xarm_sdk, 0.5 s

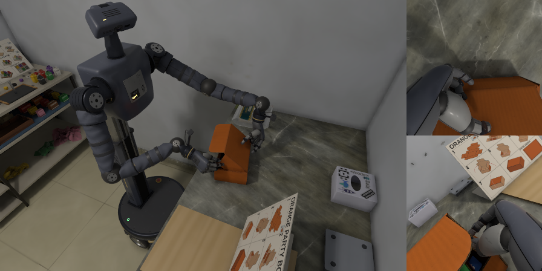R 571 -43 1022, 71 58 -41, 63 -77 0, 0, tips 16 38 125, 16 54 126, 7 44 66, -10 42 58, -22 40 53. L 648 123 1011, -40 -71 -58, -53 -33 78, 52, tips 15 -1 124, 15 -92 125, 6 -44 74, -10 -40 66, -22 -39 60. Base. Camera 858 -744 1875, -35 66 -67, 90 44 -3
right.set_servo_cartesian([570.7, -42.8, 1022.2, 179.4, -66.0, 39.9])
right.set_gripper_position(0)
right.move_thumb(15.6, 37.8, 124.6)
right.move_index(16.3, 53.9, 125.6)
right.move_middle(6.7, 44.3, 66.1)
right.move_ring(-10.1, 42.2, 58.4)
right.move_little(-21.7, 40.4, 53.1)
left.set_servo_cartesian([647.6, 122.7, 1011.4, 126.8, -14.1, -40.0])
left.set_gripper_position(459)
left.move_thumb(14.7, -1.2, 124.4)
left.move_index(15.0, -92.5, 125.4)
left.move_middle(6.1, -43.7, 74.0)
left.move_ring(-10.0, -40.0, 66.0)
left.move_little(-21.5, -38.7, 59.8)
base.move(0.0, 0.0, 0.0)

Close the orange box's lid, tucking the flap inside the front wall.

right.set_servo_cartesian([569.3, -43.1, 1024.0, 179.4, -66.0, 39.9])
right.move_thumb(15.4, 35.1, 124.9)
right.move_index(15.4, 57.1, 125.9)
right.move_middle(6.8, 44.3, 66.2)
right.move_ring(-10.2, 42.3, 58.5)
right.move_little(-21.4, 40.4, 53.1)
left.set_servo_cartesian([643.4, 126.7, 1009.6, 126.8, -14.1, -37.8])
left.set_gripper_position(457)
left.move_thumb(15.3, -1.4, 124.5)
left.move_middle(6.2, -43.7, 74.1)
left.move_ring(-10.0, -39.9, 65.9)
left.move_little(-21.3, -38.6, 59.9)
